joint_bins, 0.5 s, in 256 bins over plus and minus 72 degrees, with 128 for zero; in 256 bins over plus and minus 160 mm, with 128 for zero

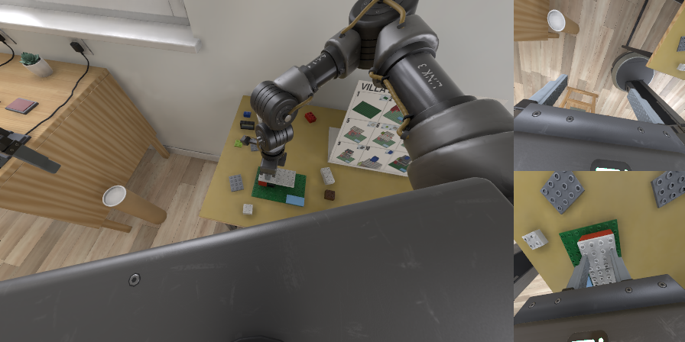R joints 95 13 -116 124 -67 -9 -48, 383 -116 73, 0 -1 -100, 91 -41 0, 38. L joints 147 59 -130 128 -83 28 132, 383 406 321, 0 0 -100, -33 -94 0, 110. Torso joints 752. Camera 112 -13 628, 45 -10 -89, -21 -98 0

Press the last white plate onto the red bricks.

125 128 127 125 129 126 125 88 127 127 128 127 128 128 127 255 128
